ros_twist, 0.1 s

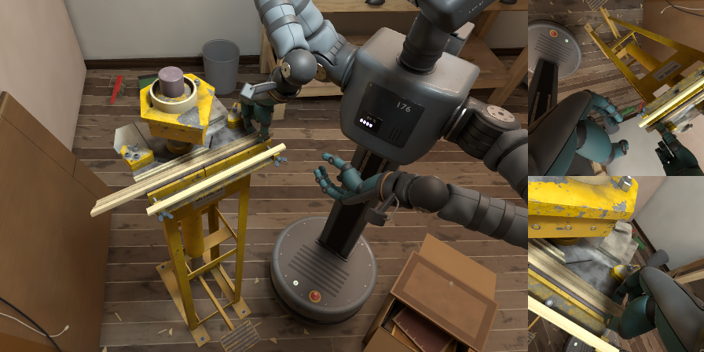R 271 -226 1038, 11 15 -98, -28 -95 -17, 11, tips 15 28 124, 16 65 126, 6 44 67, -10 41 60, -21 40 54. L 267 -51 1052, -26 -97 1, -8 3 100, 29, tips 15 -25 124, 23 -69 125, 7 -69 125, -10 -40 66, -21 -39 60. Camera 776 98 1650, -54 -31 -79, -58 81 8

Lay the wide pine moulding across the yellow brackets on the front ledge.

right_twist: {linear: {x: -0.095, y: 0.034, z: 0.000}, angular: {x: 0.05, y: 0.03, z: 0.05}}
right_gripper: {position: 0.000}
right_thumb: {thumb_x: 0.000, thumb_y: 0.000, thumb_z: 0.000}
right_index: {index_x: 0.000, index_y: 0.000, index_z: 0.000}
right_middle: {middle_x: 0.000, middle_y: 0.000, middle_z: 0.000}
right_ring: {ring_x: 0.000, ring_y: 0.000, ring_z: 0.000}
right_little: {little_x: 0.000, little_y: 0.000, little_z: 0.000}
left_twist: {linear: {x: 0.000, y: 0.000, z: 0.000}, angular: {x: 0.00, y: 0.00, z: 0.00}}
left_gripper: {position: 0.029}
left_thumb: {thumb_x: 0.000, thumb_y: 0.000, thumb_z: 0.000}
left_index: {index_x: 0.000, index_y: 0.000, index_z: 0.000}
left_middle: {middle_x: 0.000, middle_y: 0.000, middle_z: 0.000}
left_ring: {ring_x: 0.000, ring_y: 0.000, ring_z: 0.000}
left_little: {little_x: 0.000, little_y: 0.000, little_z: 0.000}
